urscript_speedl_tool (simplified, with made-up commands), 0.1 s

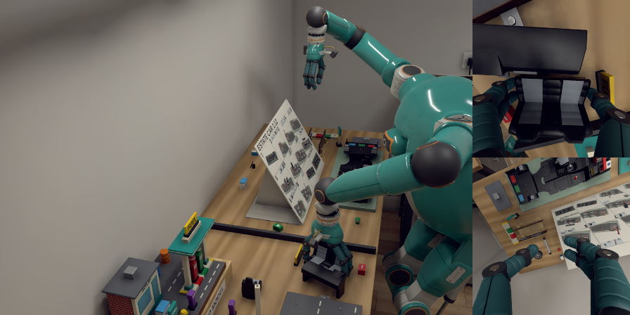R 258 558 1659, 0 100 1, -57 1 -82, 40, tips 0 -29 145, 12 28 147, -12 28 147. L 197 864 1020, 0 100 0, -75 0 66, 107, tips 0 64 146, 12 -60 147, -12 -60 147. Base. Camera 1688, -3 46 89, 100 6 0

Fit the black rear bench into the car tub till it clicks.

right: speedl(in_tool([0.000, 0.000, 0.000, 0.00, 0.00, 0.00]), a=5)
right: rq_move(175)
right: set_thumb([0.000, 0.000, 0.000])
right: set_index([0.000, 0.000, 0.000])
right: set_middle([0.000, 0.000, 0.000])
left: speedl(in_tool([0.000, 0.000, 0.000, 0.00, 0.00, 0.00]), a=5)
left: rq_move(73)
left: set_thumb([0.000, -0.017, -0.012])
left: set_index([0.000, 0.024, -0.006])
left: set_middle([0.000, 0.034, -0.007])
set_base([0.000, 0.000, 0.00])
